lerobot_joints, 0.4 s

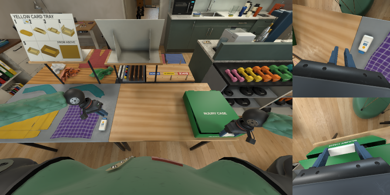R joints 63 103 -102 138 67 -64 39, 327 -521 128, -7 0 -100, -1 100 0, 80. L joints 33 80 -59 139 80 -59 53, 442 280 181, 0 -43 -90, 0 90 -43, 20. Torso joints 832. Base. Head 0 52. Camera 132 -1 764, 61 0 -79, 0 -100 0
{"right_j1.pos": 63.5, "right_j2.pos": 102.7, "right_j3.pos": -101.7, "right_j4.pos": 137.7, "right_j5.pos": 66.9, "right_j6.pos": -64.3, "right_j7.pos": 39.3, "right_grip.pos": 73, "left_j1.pos": 33.3, "left_j2.pos": 80.2, "left_j3.pos": -58.8, "left_j4.pos": 139.3, "left_j5.pos": 80.1, "left_j6.pos": -59.0, "left_j7.pos": 53.2, "left_grip.pos": 18, "t1.pos": 831.9, "forward.pos": 0.0, "left.pos": 0.0, "turn_left.pos": 0.0, "pan.pos": 0.1, "tilt.pos": 51.9}

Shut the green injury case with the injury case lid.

{"right_j1.pos": 62.5, "right_j2.pos": 101.9, "right_j3.pos": -102.5, "right_j4.pos": 137.0, "right_j5.pos": 65.7, "right_j6.pos": -63.0, "right_j7.pos": 39.8, "right_grip.pos": 69, "left_j1.pos": 33.3, "left_j2.pos": 80.3, "left_j3.pos": -58.8, "left_j4.pos": 139.4, "left_j5.pos": 80.1, "left_j6.pos": -59.0, "left_j7.pos": 53.3, "left_grip.pos": 18, "t1.pos": 831.9, "forward.pos": 0.0, "left.pos": 0.0, "turn_left.pos": 0.0, "pan.pos": 0.0, "tilt.pos": 51.8}
